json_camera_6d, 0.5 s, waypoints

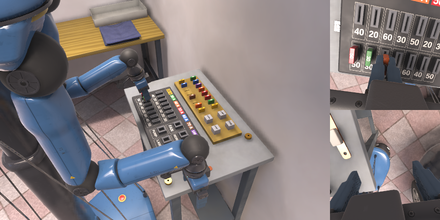R 96 265 788, 7 72 69, 34 63 -70, 94. L -84 -64 1120, 27 65 71, 34 63 -70, 8. Base. Camera 806, -7 -72 -69
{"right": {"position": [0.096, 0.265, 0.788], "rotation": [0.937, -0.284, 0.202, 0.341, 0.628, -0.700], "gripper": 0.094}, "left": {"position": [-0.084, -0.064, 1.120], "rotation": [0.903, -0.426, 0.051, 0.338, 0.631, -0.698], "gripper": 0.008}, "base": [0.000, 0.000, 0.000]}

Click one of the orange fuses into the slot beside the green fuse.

{"right": {"position": [0.097, 0.265, 0.788], "rotation": [0.937, -0.284, 0.202, 0.341, 0.628, -0.700], "gripper": 0.094}, "left": {"position": [-0.084, -0.059, 1.125], "rotation": [0.904, -0.424, 0.055, 0.338, 0.629, -0.700], "gripper": 0.000}, "base": [0.000, 0.000, 0.000]}
